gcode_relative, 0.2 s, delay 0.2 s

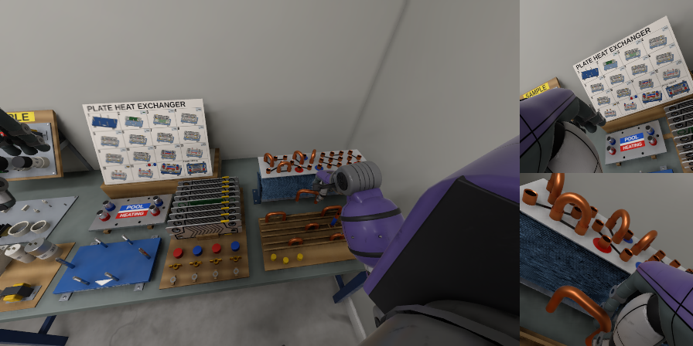R 352 -385 133, 1 1 -100, 88 -47 0, 3, tips 16 38 124, 24 58 125, 6 55 125, -10 38 58. L 408 167 444, 0 0 -100, -100 0 0, 96, tips 15 12 123, 21 -106 124, 4 -106 125, -13 -107 122. Base. Head -27 44. Camera 102 -37 609, 64 -33 -70, -46 -89 0

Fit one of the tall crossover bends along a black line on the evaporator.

T1 G91 G1 X19.1 Y-5.5 Z36.6 A0.2 B-0.8 C-6.0 S0.0
